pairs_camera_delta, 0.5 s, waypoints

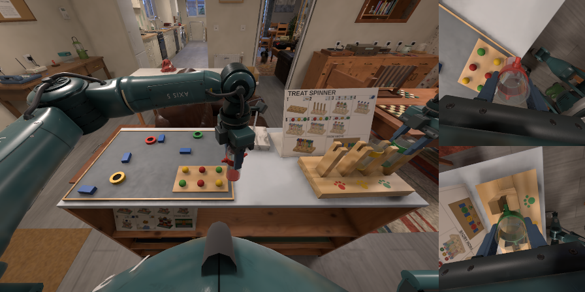R 613 -1 492, -1 74 67, 2 67 -74, 46. L 39 35 418, 3 74 67, 37 61 -70, 46. Base. Camera 1348, 0 -74 -67

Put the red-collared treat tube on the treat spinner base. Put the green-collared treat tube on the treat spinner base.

R: position x=+0 y=+11 z=+10 rotation rx=+0.1 ry=+0.0 rz=+0.0 grip=+16 | L: position x=+0 y=+0 z=+0 grip=-10
